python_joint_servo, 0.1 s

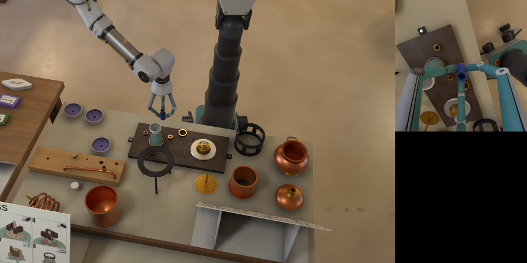R joints 38 73 -79 120 -124 65 114, 272 -291 110, 0 0 -100, -48 88 1, 18, tips 0 -15 199, 14 8 199, -13 9 199. Torso joints 486. Base. Camera 1340 -270 1365, -61 7 -79, 5 100 6
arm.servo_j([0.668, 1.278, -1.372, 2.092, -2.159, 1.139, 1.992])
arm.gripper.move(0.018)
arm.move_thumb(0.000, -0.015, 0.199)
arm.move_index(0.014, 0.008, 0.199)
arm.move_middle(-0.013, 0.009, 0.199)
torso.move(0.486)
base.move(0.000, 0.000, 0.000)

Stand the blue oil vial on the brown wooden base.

arm.servo_j([0.706, 1.117, -1.368, 2.073, -2.199, 1.257, 2.014])
arm.gripper.move(0.003)
arm.move_thumb(0.000, -0.004, 0.195)
arm.move_index(0.001, 0.000, 0.194)
arm.move_middle(0.000, 0.000, 0.194)
